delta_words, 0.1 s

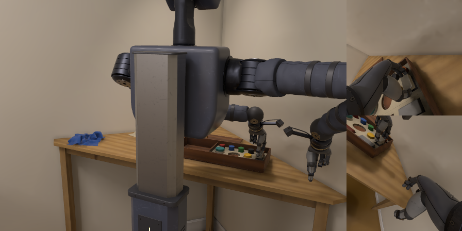R 506 458 1021, 0 100 0, 44 0 90, 71, tips 15 4 124, 24 90 125, 6 90 125, -10 41 66, -21 39 60. L 405 489 1323, 0 100 1, -45 1 -89, 39, tips 15 -19 125, 23 -73 125, 6 -73 126, -10 -43 56, -22 -42 51. Base. Camera 550, 0 24 97, 100 -1 0

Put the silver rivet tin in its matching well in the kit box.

R right 0 close 1t500500500i500500500r500500500l500500500 L down 5 close 15t502482497i499509498m500510497r500500500l501501501 B500500500
